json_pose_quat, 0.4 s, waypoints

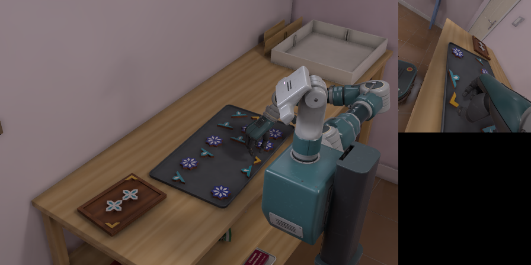R 370 -315 888, 2 2 -100, 41 91 3, 13, tips 15 27 125, 15 66 125, 7 44 74, -10 40 66, -21 39 60. Base. Camera -396 1088 2091, 48 -66 -58, -81 -59 0
{"arm": {"position": [0.370, -0.315, 0.888], "rotation": [0.008, 0.207, 0.978, 0.011], "gripper": 0.013, "thumb": [0.015, 0.027, 0.125], "index": [0.015, 0.066, 0.125], "middle": [0.007, 0.044, 0.074], "ring": [-0.010, 0.040, 0.066], "little": [-0.021, 0.039, 0.060]}, "base": [0.000, 0.000, 0.000]}

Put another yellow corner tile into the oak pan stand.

{"arm": {"position": [0.367, -0.320, 0.882], "rotation": [0.007, 0.209, 0.978, 0.007], "ring": [-0.010, 0.040, 0.065]}}
